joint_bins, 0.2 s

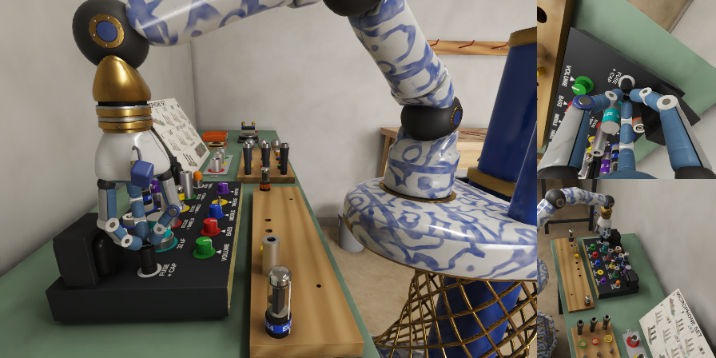R joints -32 48 -15 67 12 67 17, 592 230 118, 0 0 -100, 100 -2 0, 12, tips 0 -14 147, 12 7 146, -12 7 147. Torso joints 555. Base. Camera 435 577 318, -5 -95 -32, -100 5 1

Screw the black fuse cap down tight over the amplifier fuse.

138 127 147 127 112 128 47 22 128 128 128 128 128 128 128 128 128 128 128 128 128
